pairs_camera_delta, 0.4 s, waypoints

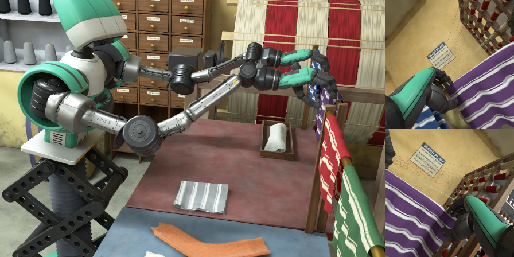R 362 -82 1145, 71 69 14, 68 -62 -40, 36, tips 15 20 124, 21 72 125, 4 71 125, -13 74 122, -27 76 110. L 406 -165 1342, 71 69 15, -68 61 40, 39, tips 15 -20 124, 21 -74 126, 4 -74 126, -13 -74 122, -27 -76 109. Base. Camera 1513, 3 -92 -39

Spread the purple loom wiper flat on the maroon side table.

R: position x=-14 y=-2 z=+2 rotation rx=+0.0 ry=+0.0 rz=+0.1 grip=+2 thumb thumb_x=+0 thumb_y=+0 thumb_z=+0 index index_x=+0 index_y=+1 index_z=+0 middle middle_x=+0 middle_y=+2 middle_z=+1 ring ring_x=+0 ring_y=+0 ring_z=+0 little little_x=+0 little_y=+0 little_z=+0 | L: position x=-14 y=+0 z=+3 rotation rx=+0.1 ry=-0.1 rz=+0.2 grip=-2 thumb thumb_x=+0 thumb_y=+0 thumb_z=+0 index index_x=+0 index_y=+1 index_z=+0 middle middle_x=+0 middle_y=+1 middle_z=+0 little little_x=+0 little_y=+0 little_z=+0 | base forward=+0 left=+0 turn_left=+0.0
